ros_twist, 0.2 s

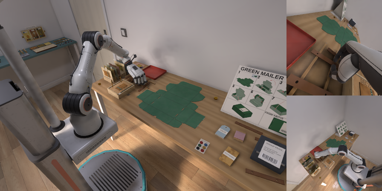R 637 129 6, 1 -3 -100, -3 -100 3, 4, tips 24 47 155, 25 82 157, 9 62 105, -14 57 94, -31 55 84. Base. Camera -144 -701 749, 55 58 -60, 66 -74 -10

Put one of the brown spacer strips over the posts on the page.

twist: {linear: {x: 0.003, y: 0.001, z: 0.009}, angular: {x: 0.00, y: 0.00, z: 0.00}}
gripper: {position: 0.001}
thumb: {thumb_x: 0.002, thumb_y: 0.034, thumb_z: -0.015}
index: {index_x: 0.008, index_y: -0.032, index_z: -0.019}
middle: {middle_x: 0.000, middle_y: -0.003, middle_z: -0.013}
ring: {ring_x: 0.000, ring_y: 0.000, ring_z: -0.010}
little: {little_x: 0.002, little_y: 0.002, little_z: -0.010}
cmd_vel: {linear: {x: 0.000, y: 0.000}, angular: {z: 0.00}}
